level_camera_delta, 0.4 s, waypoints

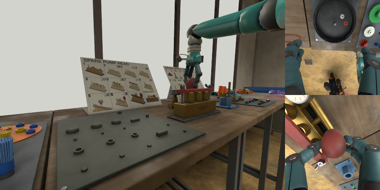R 243 5 600, 0 100 2, -9 -2 100, 45, tips 0 -31 145, 12 31 147, -12 31 146. L -576 -60 -107, 0 100 0, 82 0 57, 126, tips 0 75 145, 12 -74 147, -12 -74 147. Base. Head -34 6. Camera 132, 0 10 99, 100 0 0

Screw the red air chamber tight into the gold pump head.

R496500501499609500485t500521493i500482496m500482496 L500500500 B500500500
